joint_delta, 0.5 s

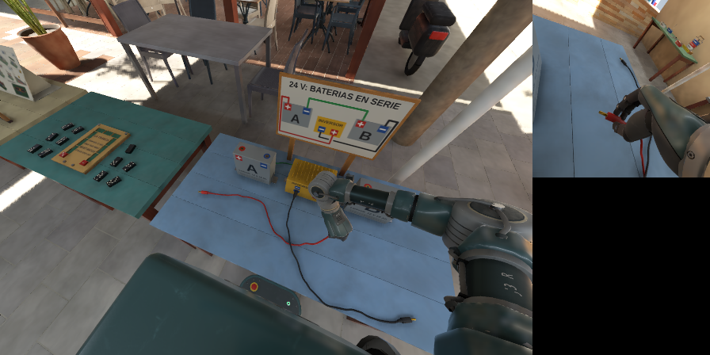R joints 70 27 -109 95 -102 102 24, 400 -138 865, 6 -7 -100, -61 -79 2, 8, tips 15 33 124, 24 57 125, 6 56 125, -11 43 56, -22 42 51. Torso joints 813. Base. Head 22 57. Camera 120 24 1521, 51 21 -84, 38 -93 0

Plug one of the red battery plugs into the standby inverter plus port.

R498373429469374471332492t502518494i498490496m499492496r500500500l501499500 B500500500
